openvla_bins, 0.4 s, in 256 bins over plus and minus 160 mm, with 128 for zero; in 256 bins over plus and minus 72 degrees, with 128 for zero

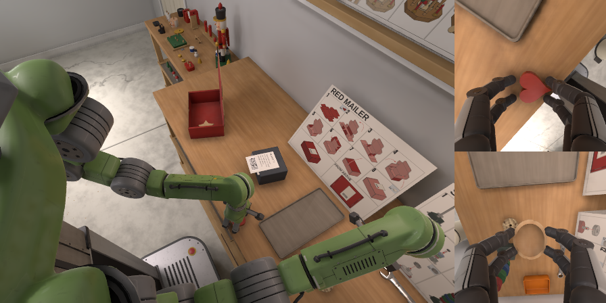R 355 293 656, 4 57 82, 89 -39 23, 46, tips 18 -31 146, 18 31 146, -18 29 146, -18 -30 146. L 36 245 867, 3 57 82, -48 73 -48, 48, tips 18 32 147, 18 -32 147, -18 -32 147, -18 32 147. Base. Camera 870, -4 -56 -82

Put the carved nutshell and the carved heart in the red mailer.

128 128 128 128 128 128 63 128 128 128 128 128 128 128 128 128 128 128 128 128 128 128 128 128 128 69 128 122 128 128 134 128 128 134 128 128 122 128 128 128 128
